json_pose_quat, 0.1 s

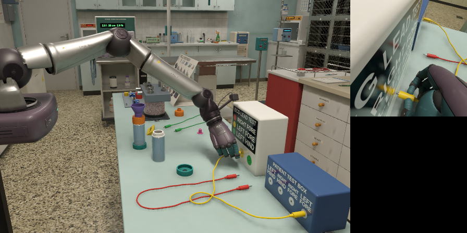R 748 -5 31, 43 9 -90, -4 -99 -12, 1, tips 17 35 106, 18 56 108, 6 45 63, -10 43 56, -22 41 52. Base. Camera 346 -882 486, 20 93 -31, 98 -21 0
{"arm": {"position": [0.748, -0.005, 0.031], "rotation": [0.055, -0.974, 0.031, -0.218], "gripper": 0.001, "thumb": [0.017, 0.035, 0.106], "index": [0.018, 0.056, 0.108], "middle": [0.006, 0.045, 0.063], "ring": [-0.010, 0.043, 0.056], "little": [-0.022, 0.041, 0.052]}, "base": [0.000, 0.000, 0.000]}

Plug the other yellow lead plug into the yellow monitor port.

{"arm": {"position": [0.760, -0.004, 0.033], "rotation": [0.056, -0.973, 0.030, -0.221], "gripper": 0.000, "thumb": [0.022, 0.058, 0.091], "index": [0.025, 0.034, 0.091], "ring": [-0.011, 0.043, 0.056], "little": [-0.021, 0.041, 0.051]}}
